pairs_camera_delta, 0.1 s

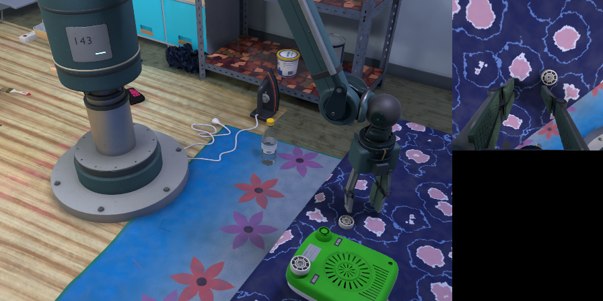R 385 145 1287, 2 79 61, -98 13 -13, 68. Camera 951, -2 -79 -61

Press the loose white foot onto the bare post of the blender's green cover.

position x=-3 y=+14 z=+9 rotation rx=-0.1 ry=-0.1 rz=+0.1
